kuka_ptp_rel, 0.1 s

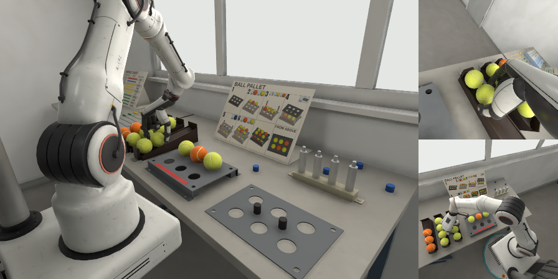R joints -28 31 97 27 67 -129, 488 385 67, 0 0 -100, -37 93 0, 40, tips 21 24 176, 22 109 178, 9 62 106, -14 57 94, -31 55 85. Torso joints 474. Base. Camera -85 -450 436, 69 63 -37, 66 -75 -4

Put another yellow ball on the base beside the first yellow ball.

GRIP(23.9)
SET_thumb({thumb_x 0.1, thumb_y 4.0, thumb_z -0.9})
SET_index({index_x -0.1, index_y -3.8, index_z -1.0})
SET_middle({middle_x 0.0, middle_y -1.0, middle_z -3.0})
SET_ring({ring_x 0.0, ring_y 0.0, ring_z -3.0})
SET_little({little_x 0.6, little_y 0.9, little_z -3.8})
